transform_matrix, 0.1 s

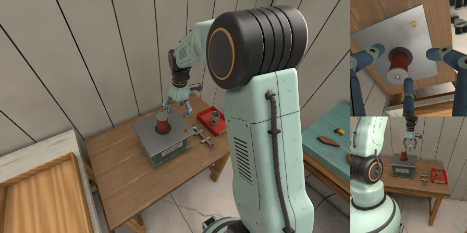R 490 -100 309, 0 0 -100, -69 73 0, 70, tips 0 -50 147, 34 19 142, -34 19 142. Base. Camera 42 171 820, 60 -34 -73, -49 -87 0
matrix: -0.726 -0.688 0.004 0.490 -0.688 0.726 0.004 -0.100 -0.006 -0.001 -1.000 0.309; gripper: 0.070; thumb: 0.000 -0.050 0.147; index: 0.034 0.019 0.142; middle: -0.034 0.019 0.142
base: 0.000 0.000 0.000

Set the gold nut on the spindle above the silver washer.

matrix: -0.755 -0.656 0.005 0.478 -0.656 0.755 0.003 -0.116 -0.006 -0.001 -1.000 0.290; gripper: 0.051; thumb: 0.000 -0.039 0.141; index: 0.024 0.013 0.133; middle: -0.024 0.014 0.133
